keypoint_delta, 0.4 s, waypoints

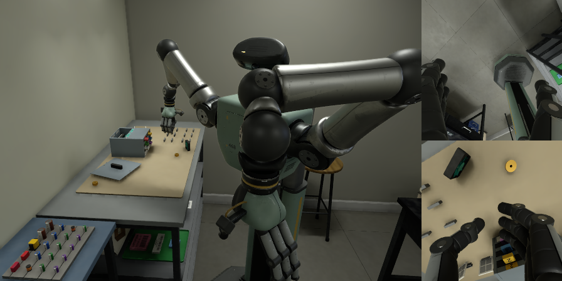R -230 576 1530, -2 100 -2, -41 -3 -91, 20, tips 0 -20 145, 23 18 147, 0 18 147, -23 18 147. L 85 387 390, 0 100 0, -67 0 74, 126, tips 0 76 145, 23 -74 147, 0 -74 147, -23 -74 147. Base. Camera 718, 1 39 92, 100 -2 0

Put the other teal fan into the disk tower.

R593538518506501479477499518t500500500i500500501m500500500r500500500 L500500500 B500500500
